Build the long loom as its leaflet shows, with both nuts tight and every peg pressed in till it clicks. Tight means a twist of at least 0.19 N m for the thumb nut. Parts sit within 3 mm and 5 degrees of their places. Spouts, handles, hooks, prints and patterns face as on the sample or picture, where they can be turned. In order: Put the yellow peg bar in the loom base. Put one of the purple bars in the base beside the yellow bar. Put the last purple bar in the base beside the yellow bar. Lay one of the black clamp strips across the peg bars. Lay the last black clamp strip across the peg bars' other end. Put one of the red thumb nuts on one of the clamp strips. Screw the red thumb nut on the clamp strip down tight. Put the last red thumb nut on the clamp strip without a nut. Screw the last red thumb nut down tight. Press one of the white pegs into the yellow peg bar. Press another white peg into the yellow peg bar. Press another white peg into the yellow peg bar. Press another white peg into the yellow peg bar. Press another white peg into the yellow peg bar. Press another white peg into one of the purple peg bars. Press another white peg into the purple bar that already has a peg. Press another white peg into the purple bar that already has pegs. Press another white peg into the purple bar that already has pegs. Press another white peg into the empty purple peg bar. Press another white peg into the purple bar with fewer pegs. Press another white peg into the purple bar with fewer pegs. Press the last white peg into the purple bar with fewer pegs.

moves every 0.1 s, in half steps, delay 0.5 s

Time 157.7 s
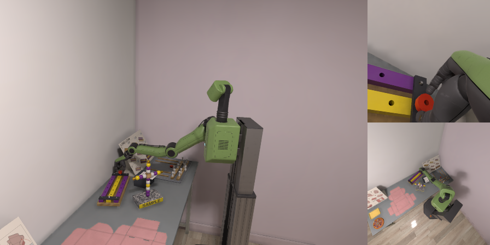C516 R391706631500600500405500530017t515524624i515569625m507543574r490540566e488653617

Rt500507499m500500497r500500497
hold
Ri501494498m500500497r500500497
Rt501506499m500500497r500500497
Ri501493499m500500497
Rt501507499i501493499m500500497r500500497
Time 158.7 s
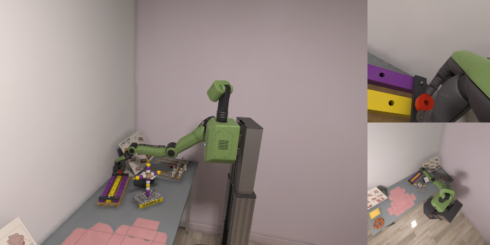C516 R391706631500600500405500530015t515525624i515566625m507544570r490540561e488653617

Rt501508499m500501498r500501498
Rm500501498
Rt501508498r500501499
Ri501491497
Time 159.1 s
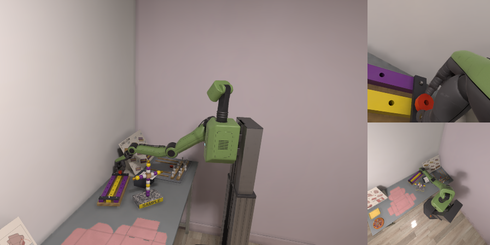C516 R391706631500600500405500530015t515525624i515566625m507544566r490541558e488653617

Rt501508498
hold
Rt501509498i501491498
hold
Rt501511497i502489497m500500501
Rt500500499i500500499m500500502r500500502
Rt500495500i500505500m500500503r500499502
Rt496496500i504504500r500499503
Rt489499500i511501500m500500502
Rt484505500i516495500m500500502r500500502
Rt485508500i514492500
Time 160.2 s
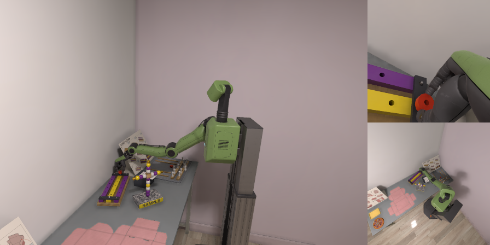C516 R391706631500600500405500530015t515525624i516565625m507545563r490543556e488653617

Rt493509500i506491499m500500502r500500502
Rt502511500i498489498
Rt509513500i493488497
Rt511508500i493490498
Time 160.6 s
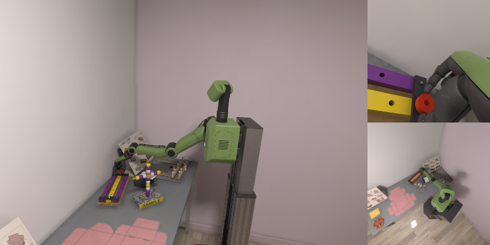C516 R391706631500600500405500530020t508522624i523569625m507545566r490542559e488653617

Rt511507500m500500501
Ri494493497
Rt511507498i494493496r500500501
Rt511508498i493493496
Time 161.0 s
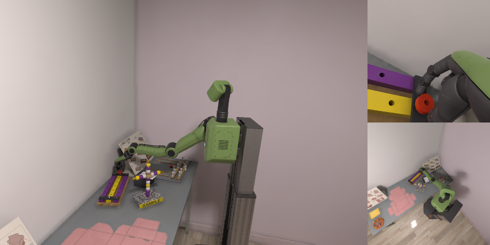C516 R391706631500600500405500530004t499532624i531558624m507545568r490542561e488653617

Rt512509497i493492496
Rt512510497i493492496
Rt512511497i494491497
Ri495490497
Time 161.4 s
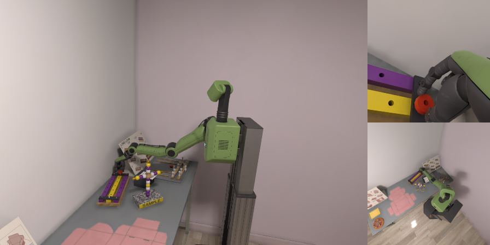C516 R391706631500600500405500530006t502530625i528559625m507545569r490542561e488653617

Rt504499499i496502500
Rt502496499i498504500
Rt501494500i500506500
Rt498496500i502504500
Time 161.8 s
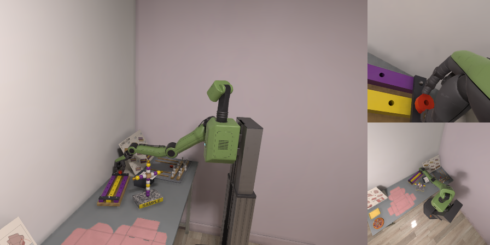C516 R391706631500600500405500530012t510527624i520563625m507545569r490542562e488653617

Rt492499500i508501500
Rt485504500i514496500
Rt484508500i515492500
Rt490509500i510492500
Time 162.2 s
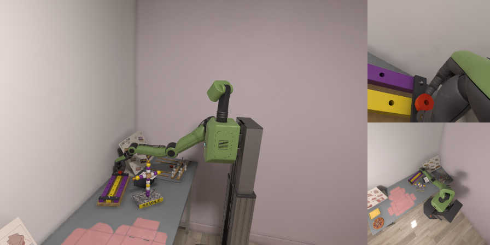C516 R391706631500600500405500530017t515524624i515567625m507545569r490542562e488653617

Rt499510500i502491499
Rt507512499i495488497
Rt510512499i492487497
Rt510507500i494492498
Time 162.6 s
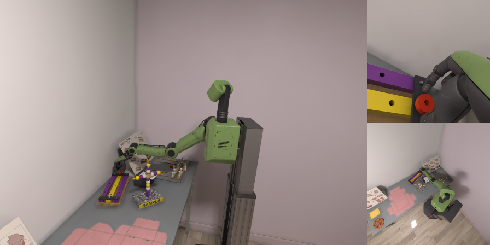C516 R391706631500600500405500530018t504523624i526567625m507545569r490542562e488653617

Rt510506499i494493497
Rt511506499i494493497
Rt511507498i493493496
Rt512508498i493493496
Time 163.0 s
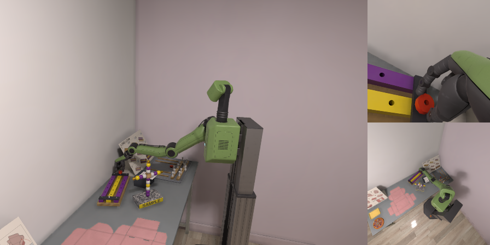C516 R392706631500600500405500530003t500533624i531557624m507545569r490542562e488653617

Rt513509497i493492496
Ri494491496
Rt511511497i495490497
Rt509512497
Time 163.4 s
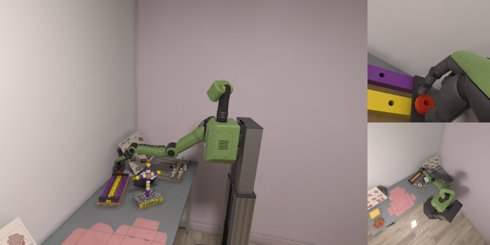C516 R391706631500600500405500530006t503530624i527559625m507545569r490542562e488653617

Rt504498500i497503500
Rt502495500i499505500
Rt500495500i500506500
Rt495497500i505503500
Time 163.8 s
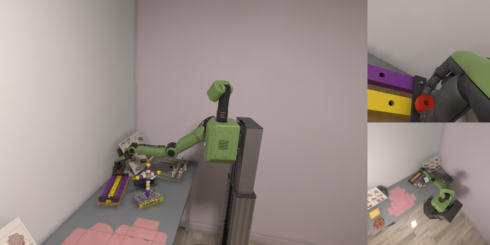C516 R391706631500600500405500530012t511526624i519563625m507545569r490542562e488653617

Rt488501500i512499500
Rt484506500i515494500
Rt486508500i512492500
Rt495510499i505491499
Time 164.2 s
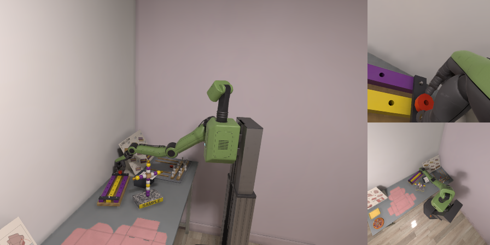C516 R391706631500600500405500530018t515523625i516567625m507545569r490542562e488653617

Rt504512499i497489498
Rt510513499i493487497
Rt511507500
Ri494492497
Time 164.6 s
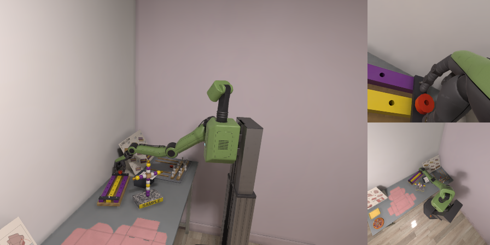C516 R391706631500600500405500530016t501524625i530566625m507545569r490542562e488653617

Rt511506499i494493497
Rt511507498i493493496
Rt512507498i493493496
Rt513508497i493492496
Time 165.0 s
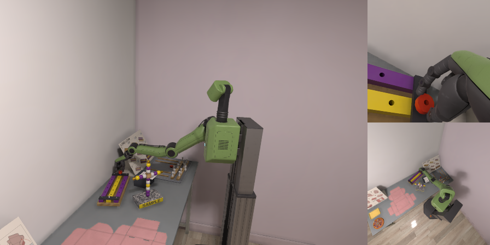C516 R392706631500600500405500530003t500533624i530557625m507545569r490542562e488653617

Rt513509497i493491496
Rt512511497i493490497
Rt511512497
Rt505499500i496502500
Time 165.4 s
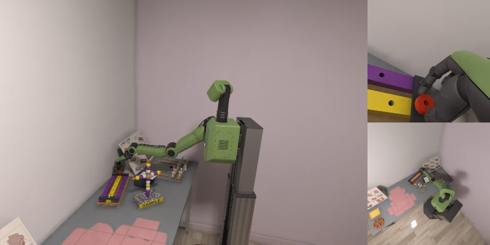C516 R391706631500600500405500530008t503530624i527560625m507545569r490542562e488653617

Rt502497500i498504500
Rt501495500i499505500
Rt497497500i503503500
Rt491500500i510500500
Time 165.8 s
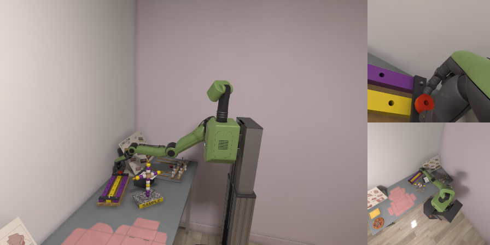C516 R391706631500600500405500530014t512525624i518564625m507545569r490542562e488653617

Rt485505500i515495500
Rt485508500i515492500
Rt491509499i508492499
Rt501511499i500490498
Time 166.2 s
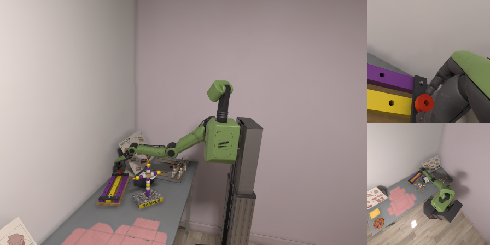C516 R391706631500600500405500530020t515522624i515569625m507545569r490542562e488653617

Rt508512499i493488497
Rt510512499i492488497
Rt511507500i494492498
Ri494492497
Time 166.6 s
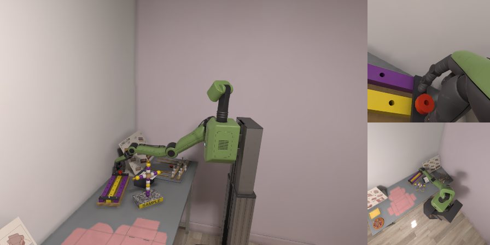C516 R391706631500600500405500530013t499526625i532564626m507545569r490542562e488653617

Rt512507499i494492496
Rt512508498i493492496
Rt513509497i493492496
Rt513510497i493491496
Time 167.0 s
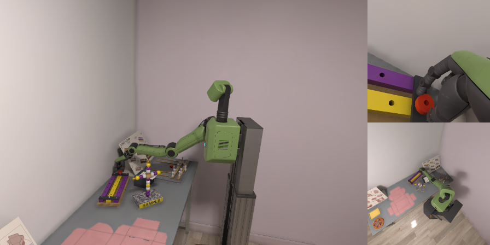C516 R391706631500600500405500530004t500532624i530558625m507545569r490542562e488653617

Rt512511497i494490496
Ri495489496
Rt508513496i497489496
Rt502498500i497503500
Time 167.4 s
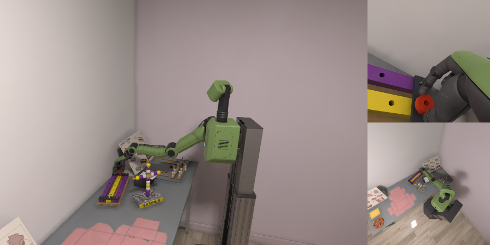C516 R391706631500600500405500530010t505528625i526561625m507545569r490542562e488653617

Rt501495499i499506500
Rt498495500i501505500
Rt493497500i507502500
Rt486502500i513497500
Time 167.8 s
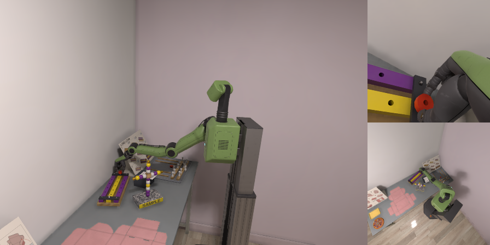C516 R391706631500600500405500530014t514526625i517564625m507545569r490542562e488653617

Rt483507500i515493500
Rt488509500i511492500
Rt497510500i503491499
R500500500t506512500i496489498
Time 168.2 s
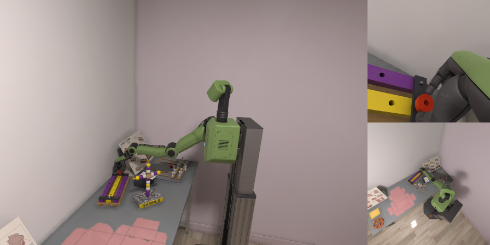C516 R391706631500600500405500530020t515521624i516569625m507545569r490542562e488653617

Rt510513499i492487497
Rt511507500i494492498
Rt510506499
Rt511506499i494493497
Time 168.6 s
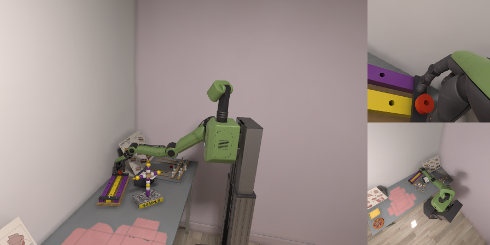C516 R391706631500600500405500530011t497527624i533562625m507545569r490542562e488653617

Rt511507498i493493496
Rt512508498i493493496
Rt512509497i493493496
Rt512510497i494492496
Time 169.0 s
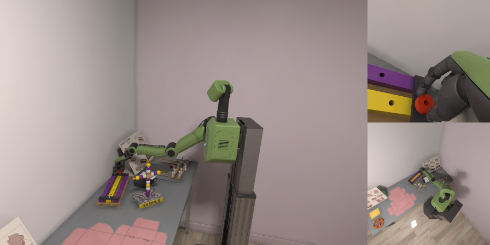C516 R391706631500600500405500530004t501532625i529557625m507545569r490542562e488653617

Rt511511496i494491496
Rt509512497
Rt503498499i497502500
Rt501495500i499505501
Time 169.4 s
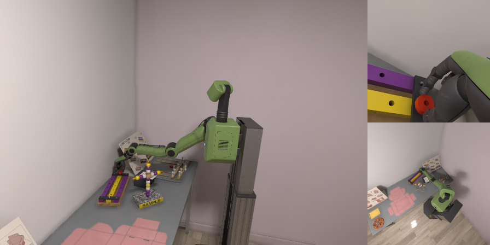C516 R391706631500600500405500530010t506528625i524561625m507545569r490542562e488653617

Rt500494500i500506501
Rt496497500i504504500
Rt489501500i510500500
Rt484506500i515494500
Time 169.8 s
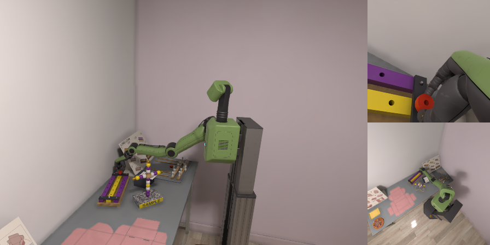C516 R391707631500600500405500530013t514526624i516564624m507545569r490542562e488653617

Rt485508500i514492500
Rt493509500i507491499
Rt503511500i499490498
Rt510513499i493488497
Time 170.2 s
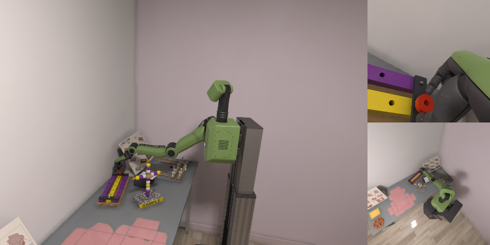C516 R391706631500600500405500530021t513521624i518570625m507545569r490542562e488653617

Rt512508500
Ri494492498
Rt510506499i494493497
Rt511507498i494493496
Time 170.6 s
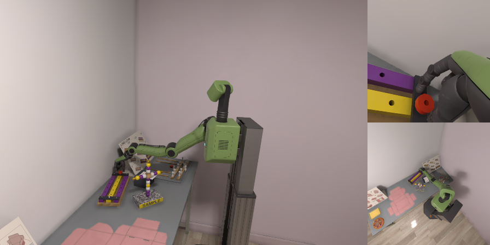C516 R391706631500600500405500530008t497529624i533561625m507545569r490542562e488653617

Rt511507498i493493496
Rt512508497i493492496
Rt513509497i493492497
Rt512511497i494491497
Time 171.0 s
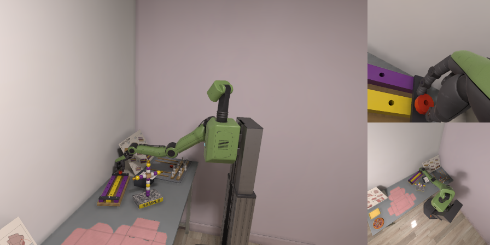C516 R391706631500600500405500530005t502532625i529558625m507545569r490542562e488653617

Rt511512497i495490497
Rt505499500i496502500
Rt503497500i498504500
Rt501495500i499505500
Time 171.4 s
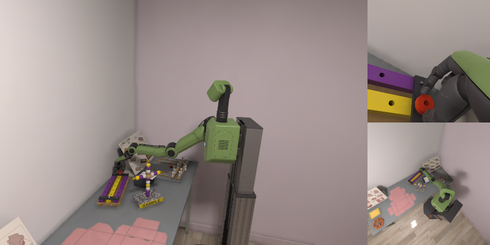C516 R391706631500600500405500530011t507527624i523562625m507545569r490542562e488653617

Rt499496500i502504500
Rt492499500i508501500
Rt486504500i514496500
Rt484508500i515492500
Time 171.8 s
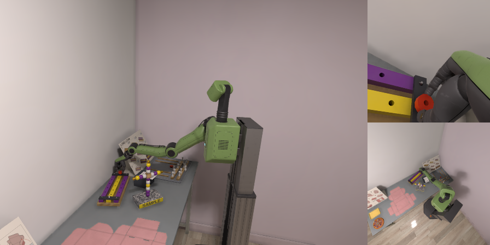C516 R391706631500600500405500530016t514524624i516565625m507545569r490542562e488653617

R500500500t489509500i509492500
Rt499510500i502491499
Rt507512499i494489497
Rt510513498i492487496
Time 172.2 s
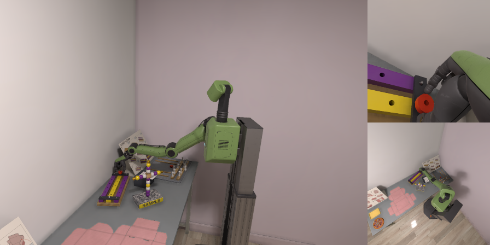C516 R391706631500600500405500530021t510521625i521569625m507545569r490542562e488653617

Rt511507499i494491497
Ri495492497
Rt511507499i494492497
Rt512507498i493493496
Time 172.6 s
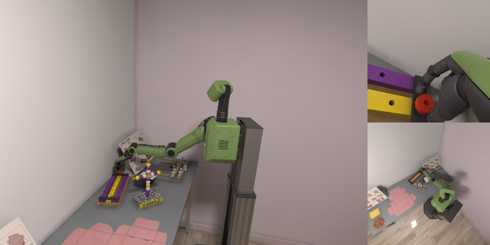C516 R391706631500600500405500530006t498531625i532559625m507545569r490542562e488653617

Rt513508498i493492496
Rt513509497i492492496
Rt513510497i493491496
Rt512512497
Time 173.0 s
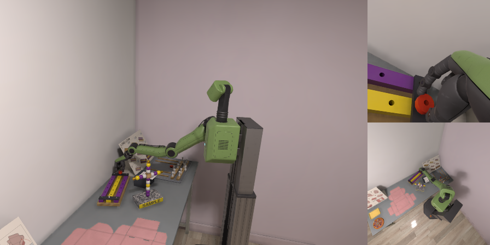C516 R391707631500600500405500530006t501531624i529559625m507545569r490542562e488653617

Ri497489497
Rt503499500i497502500
Rt501496499i498505500
Rt499495500i500505500
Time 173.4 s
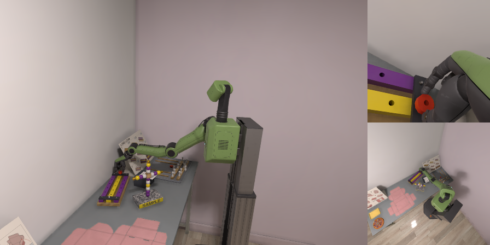C516 R391707631500600500405500530013t508526624i521563625m507545569r490542562e488653617

Rt495497500i506503500
Rt488501500i512498500
Rt484507500i516493500
Rt486509500i513492500
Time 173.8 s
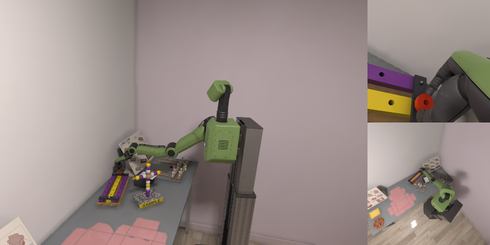C516 R391707631500600500405500530016t515524625i515566625m507545569r490542562e488653617

Rt495510499i505491499
Rt504511499i497489498
Rt510513499i492487497
Rt511507500
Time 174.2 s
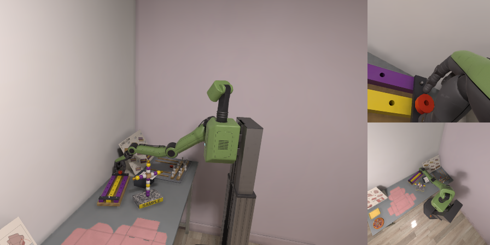C516 R391706631500600500405500530020t507521624i524568625m507545569r490542562e488653617

Ri494493497
Rt511506499i494493497
Rt511507498i493493496
Rt512508498i493493497
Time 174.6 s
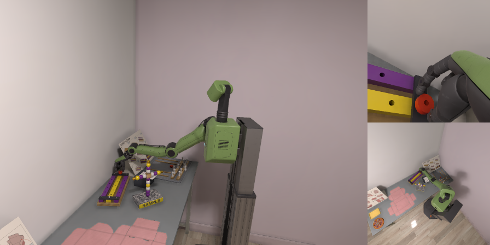C516 R392707631500600500405500530003t499532624i531557624m507545569r490542562e488653617

Rt512509497i493492496
Rt512510497i494492496
Rt511511497i495491496
Rt510512497i496490497
